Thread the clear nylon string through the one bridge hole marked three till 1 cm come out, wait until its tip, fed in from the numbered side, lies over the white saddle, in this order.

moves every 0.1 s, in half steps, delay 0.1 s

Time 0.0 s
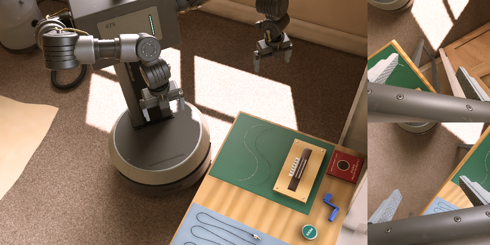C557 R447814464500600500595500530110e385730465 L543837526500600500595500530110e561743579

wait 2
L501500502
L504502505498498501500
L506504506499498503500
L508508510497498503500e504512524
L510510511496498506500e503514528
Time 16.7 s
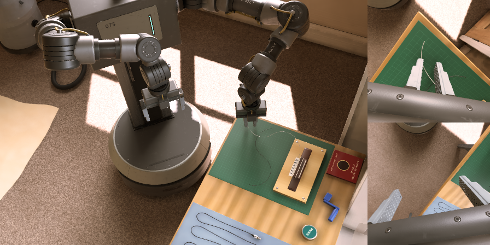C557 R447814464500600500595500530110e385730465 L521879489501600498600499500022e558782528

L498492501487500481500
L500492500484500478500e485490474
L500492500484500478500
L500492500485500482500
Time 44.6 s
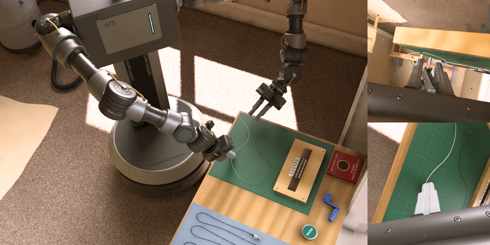C557 R503880456553583513581445520000e412790463 L523876495430544444563500422022e569796579

hold
R496504495
R499502496
R499498496
R499492496
R497484497
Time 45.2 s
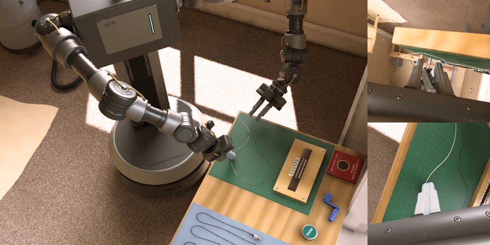C557 R502880456553584513581445520000e412790463 L523876495430544444563500422022e569796579

R497476497
R492468496
R490464497
R491474499
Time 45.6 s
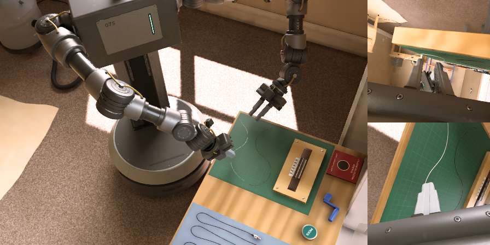C557 R502875455553584512582446520000e411787462 L523876495430544444563500422022e569796579

hold
hold
hold
hold
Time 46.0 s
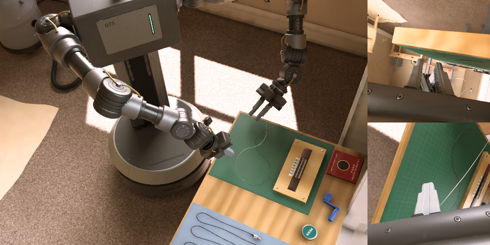C557 R501873455553584512582445520000e409783461 L523876495430544444563500422022e569796579

hold
hold
hold
hold
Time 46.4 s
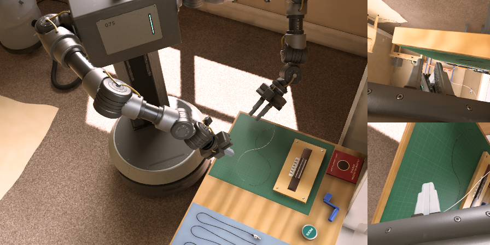C557 R501873455553584513582446520000e409784461 L523876495430544444563500422022e569796579

hold
hold
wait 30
R497498499 L498496501500500500509
R487488500499500504500 L498486501501496497500
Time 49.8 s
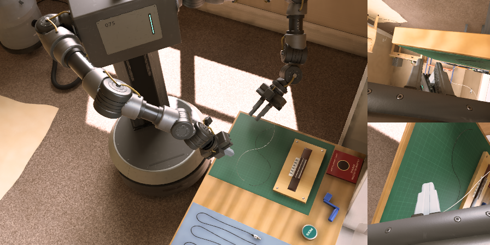C557 R501873455553584513582446520000e409784461 L523876495430544444563500422022e569796579

R474476498497502510500 L499470498504492494500
R456458500495504516500 L499450498509484490500
R439444502496504520500 L499432498513480487500
R427434504495504523500 L500422500518474483500
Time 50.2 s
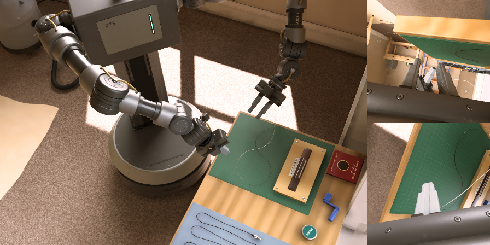C557 R495868455547588510586452519000e408777460 L523869494436549441568501427031e569793584

R421430504496504525500 L503416497519472481500
R420430506496504525500 L506418494521470482500
R418432507496504525500 L508424491524470483500
R415432510498504524500 L511432488524470483500
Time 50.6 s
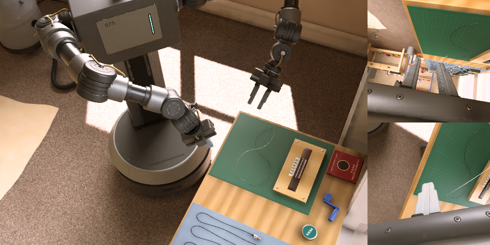C557 R480855456533594506592466518000e403760459 L524854494454563438581501441031e568786594

R415432510497504522500 L513440483525470485500
R413432513497504522500 L516448480525470487500
R415434512496504520500e478452510 L519454476527470486500e511470427
R414436515498504520500e460426520 L523462475528470488500
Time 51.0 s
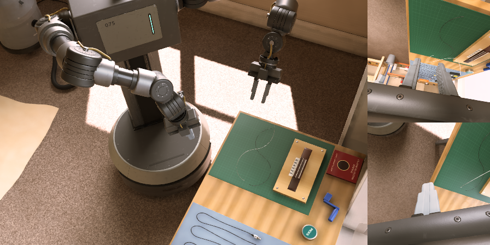C557 R464842458520598503597480516000e396744461 L527843491473577442591501459031e569783590

R414436515500502519500e460424524 L526468470528470488500
R414438515500502519500 L526478470529468492500
R421442516500502517500 L528484469529468492500
R431450513499504515500 L527492468530468494500
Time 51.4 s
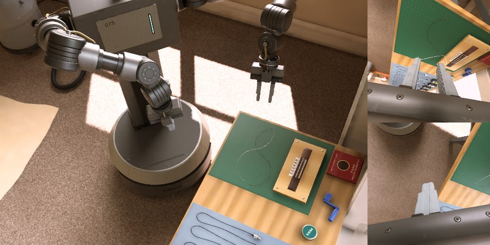C557 R448830461508600501599492515000e388731465 L532837486489587453598500478031e570776573

R443456511498502513500 L527498468528470497500
R456468509499502511500 L524504471527472497500e480460416
R471478508 L523508475525474498500e480460431
R484488503 L522516478516482499500e483468449
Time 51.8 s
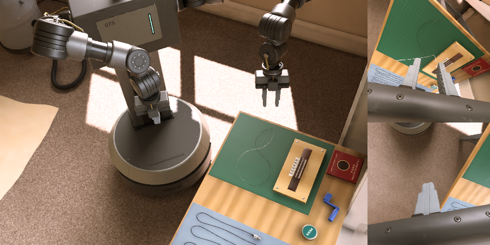C557 R438822463501600500599499513000e381722468 L537837480499595468600500497031e568769557

R492496501501500502500 L518522479511490501500e489482468
L514526487504496501500e492488482
L510522492e497496492
L504514499e499500498
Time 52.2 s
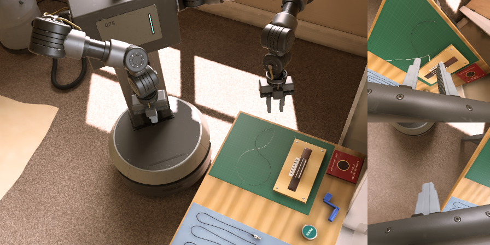C557 R437822463500600500599500513000e380721469 L541841477501597475600501504031e565764549

Le499500498
L498502501
hold
hold
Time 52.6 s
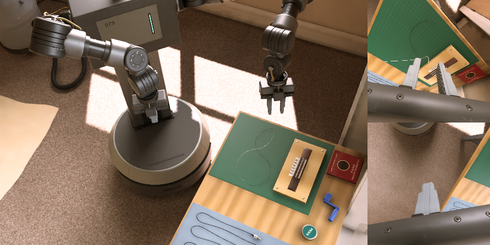C557 R437822463500600500599500513000e380721469 L541842476501597474600500504031e565764549

L499506498500500500491
L499516496
L497526492
L499532490
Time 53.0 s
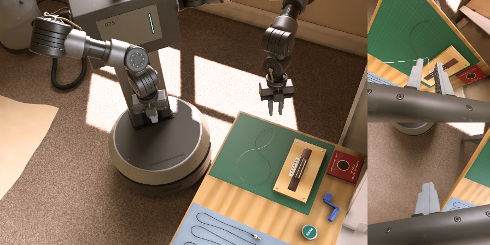C557 R437822463500600500599500513000e380721469 L541844476501597474600500504022e565765548

L499534490
L499534492
L499530492
L500522494
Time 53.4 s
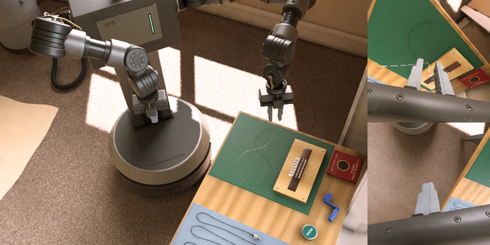C557 R437822463500600500599500513000e380721469 L541851474501597474600500504022e565768546

L499512496
hold
hold
hold
hold
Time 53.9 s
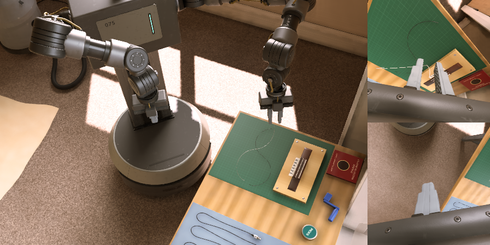C557 R437822463500600500599500513000e380721469 L541853473501597474600500504022e564770544

hold
L501498502
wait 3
L500500500500500500487
hold
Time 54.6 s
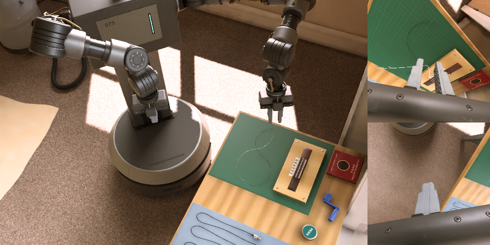C557 R437822463500600500599500513000e380721469 L541853474501597474600500504022e564770545

hold
L498498501
hold
hold
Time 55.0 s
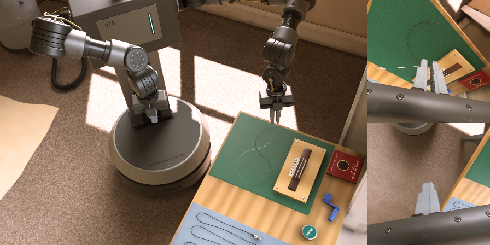C557 R437822463500600500599500513000e380721469 L541853474501597474600500504008e564770545

hold
L500500500500500500497
hold
hold
hold
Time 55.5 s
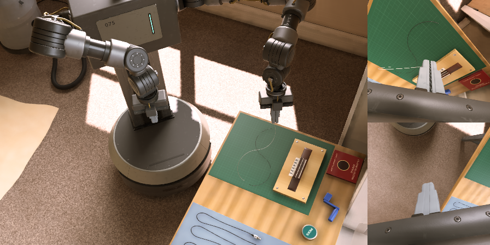C557 R437822463500600500599500513000e380721469 L541853474501597474600500504001e564770545

hold
hold
L500500500500500500496
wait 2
L497492497
L494482496502502499500
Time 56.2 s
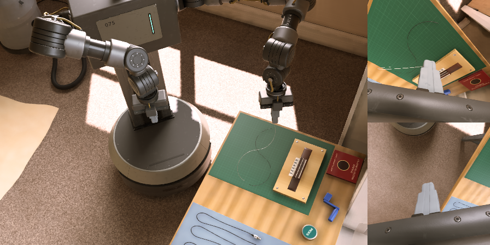C557 R437822463500600500599500513000e380721469 L541853474501597474600500504000e564770545

L488466489504504499500
L482456485506504498500
L476442479506506500500e478458465
L472434474506508500500e473446463
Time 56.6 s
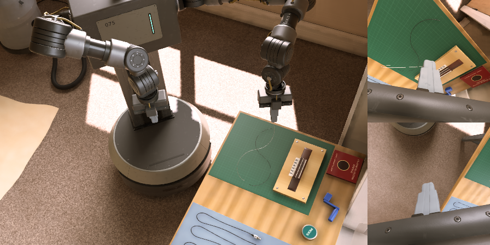C557 R437822463500600500599500513000e380721469 L539847472501597476600500503000e563766542

L469428466508508499500e461430454
L466428463508508499500e455432450
L463430460510508499500e448432448
L460434457510510499500e444434447
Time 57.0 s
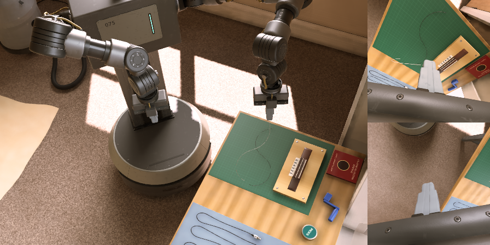C557 R437822463500600500599500513000e380721469 L533834466500598481600500498000e557755534

L459438453510510499500e439442445
L458440451508510499500e434446442
L457444447508510499500e426446443
L458448445510508499500e415450438
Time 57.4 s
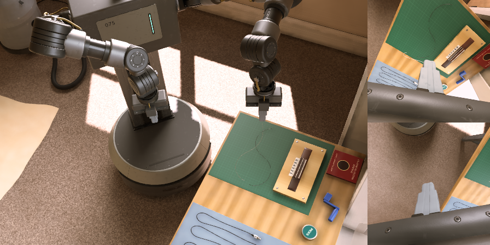C557 R437822463500600500599500513000e380721469 L526822457499599487600500491000e545744524

L457454441510508499500
L456458439510510499500
L458466440508510497500
L463472443508508497500
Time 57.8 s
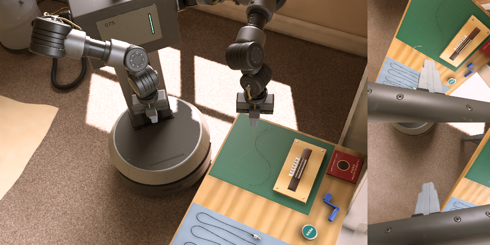C557 R437822463500600500599500513000e380721469 L518813446499600494599500485000e529736511

L469480452506506498500e413496449
L475486458506506498500e417494461
L481490470504506499500
L488492477
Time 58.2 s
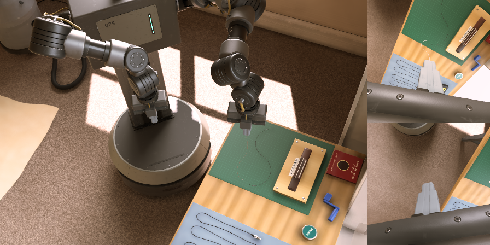C557 R437822463500600500599500513000e380721469 L511809436500600499598500480000e512735501

L493496486
hold
hold
hold
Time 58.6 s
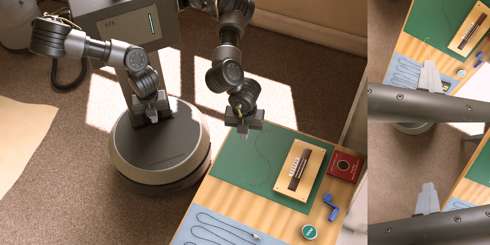C557 R437822463500600500599500513000e380721469 L510808433500600500598500479000e505735498

L495496504
L491492505
L487488506
L487488506
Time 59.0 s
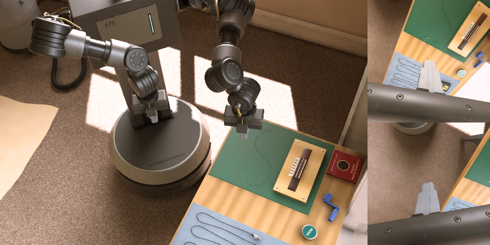C557 R437822463500600500599500513000e380721469 L509807434500600499598500479000e506735498

hold
hold
hold
R466500495500502500500 L495500504502506499500
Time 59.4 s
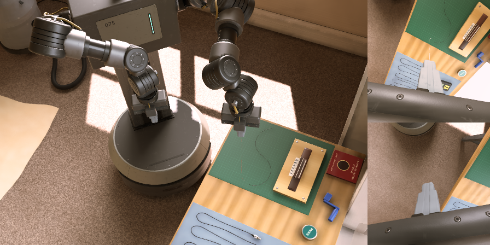C557 R437822463500600500599500513000e380721469 L507806434500600499598500479000e506734499

R430498488500506500500 L491502505504510499500
R396498481500508500500 L481502506506518498500
R382498477500508500500 L475504507508522497500
R376500477500508500500e391488491 L470506510509530497500
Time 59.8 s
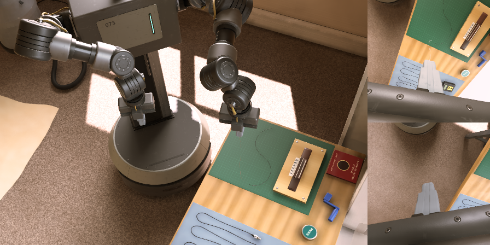C557 R424821460500600500600500510000e370720466 L505806435501600502596500471000e504733498

R376500477500508500500e387490498 L469510515509534497500
R378500478500510500500e382506494 L467512515509538495500
R376500479500510500500e372524489 L465512516511540494500
R376498477500510500500e367540488 L463512515511542494500
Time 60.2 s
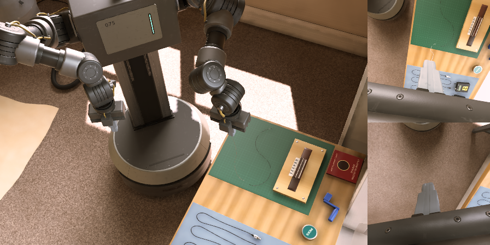C557 R400821456500600500600500504000e349719465 L500808438505600507587499450000e499733497

R375500475501508502500e372540497 L462514513510540492500
R385500478501508502500e380546503 L465514514510540492500
R401500481499508503500e398540512 L469514515509540490500
R423500486499506503500e425528515 L469514515508542491500
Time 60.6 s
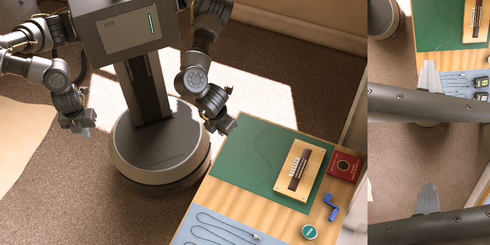C557 R377821451501600500600499498000e323727464 L492811440513598512570500428000e491731496

R446498489 L467516515508542491500
R473498495501502502500 L465516514508540491500
R490498497 L468516513507540489500e474498498
L468516513505540490500
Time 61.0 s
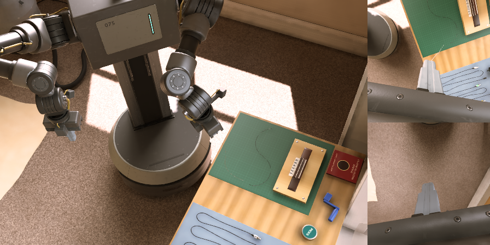C557 R368821449500600500600500496000e312731466 L486814443522597512548500412000e484730496

L468518513504542488500
L467516515502540489500
L465516514502540489500
L465516516502540489500e482498502
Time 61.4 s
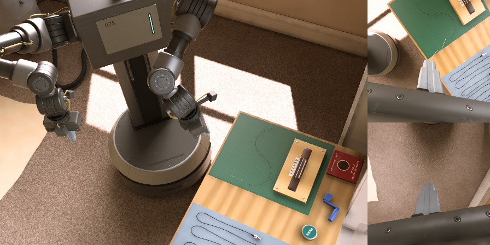C557 R368821449500600500600500495000e312731466 L480817445532594507523500403000e480729496

L467518514502542489500e483502500
L468518513501542489500
L470518512500540487500
R501500502 L468518513498538488500
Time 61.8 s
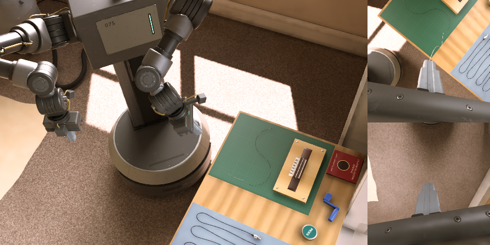C557 R368821449500600500600500495000e312731466 L474821448540591498495500400000e476729496

L470516512499534490500
L474514511497532492500e491500499
L480514509497528492500e498508494
L484512508498522494500e500508494
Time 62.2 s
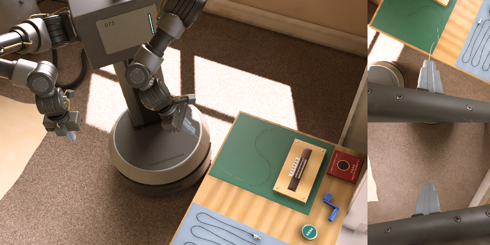C557 R368821449500600500600500495000e312731466 L468824450545588487473500404000e472728497

L487510506499518496500
L489506506499514496500
L491506505499510496500
hold
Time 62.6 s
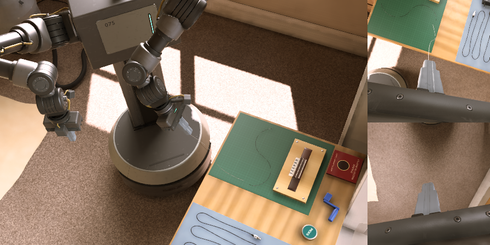C557 R368821449500600500600500495000e312731466 L466826451546587481462500408000e472729496

L500500500500502500500
L502500499
hold
hold
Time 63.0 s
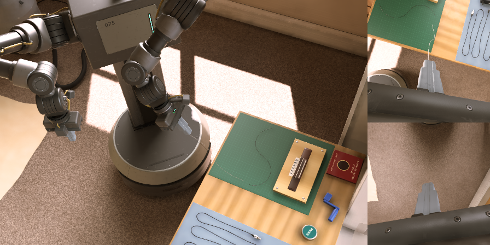C557 R368821449500600500600500495000e312731466 L465826451546587480460500408000e471729496

hold
L498498501
L496496501
L494494502
L494492502
hold
